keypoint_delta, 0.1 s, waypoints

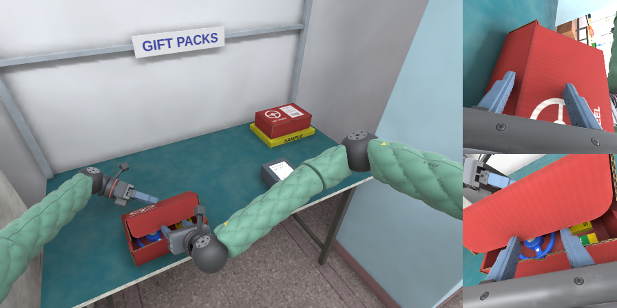R -166 666 503, -58 42 70, 82 24 53, 56. L -257 674 611, 91 41 -4, 31 -75 -58, 68. Base. Camera 773, 0 61 79, 100 -1 0

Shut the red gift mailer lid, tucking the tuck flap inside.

R482502482527497536540482519 L502498493497515506495500508 B500500500
